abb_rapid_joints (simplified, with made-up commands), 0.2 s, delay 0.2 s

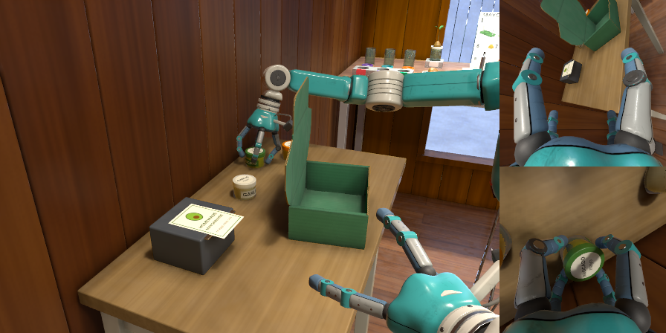R joints 72 38 -35 44 73 -84 7, 676 -296 27, 24 29 -93, 96 5 27, 56, tips 0 -37 124, 33 0 124, 0 32 123, -34 0 124. L joints 16 60 17 103 -60 75 -147, 452 354 170, 39 -87 -30, -92 -35 -17, 126, tips 0 73 123, 73 0 123, 0 -73 123, -73 0 123. Torso joints 370. Base. Camera 537 741 486, 13 -90 -42, -99 -14 -2
T_ROB_R: MoveAbsJ [71.9,38.2,-35.0,44.1,72.6,-83.6,6.6], v10, fine, tool0;
T_ROB_R: g_MoveTo 56.1;
T_ROB_R: Set_thumb [0.0,-37.3,123.9];
T_ROB_R: Set_index [33.1,0.0,123.6];
T_ROB_R: Set_middle [0.0,32.2,123.5];
T_ROB_R: Set_ring [-33.9,0.0,123.8];
T_ROB_L: MoveAbsJ [16.1,59.7,16.8,103.0,-60.1,74.6,-147.2], v10, fine, tool0;
T_ROB_L: g_MoveTo 126.1;
T_ROB_L: Set_thumb [0.0,72.7,123.1];
T_ROB_L: Set_index [72.8,0.0,123.1];
T_ROB_L: Set_middle [0.0,-72.8,123.1];
T_ROB_L: Set_ring [-72.8,0.0,123.1];
Set_torso [369.6];
Set_base [0.0,0.0,0.0];

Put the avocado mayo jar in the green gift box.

T_ROB_R: MoveAbsJ [72.4,40.2,-34.2,48.3,73.0,-86.4,9.3], v150, fine, tool0;
T_ROB_R: g_MoveTo 36.9;
T_ROB_R: Set_thumb [0.0,-33.4,122.7];
T_ROB_R: Set_index [25.3,0.0,121.9];
T_ROB_R: Set_middle [0.0,24.7,122.5];
T_ROB_R: Set_ring [-27.6,0.0,121.9];
T_ROB_L: MoveAbsJ [16.0,59.8,16.9,103.1,-60.1,74.6,-147.2], v10, fine, tool0;
Set_base [-0.2,0.0,0.0];
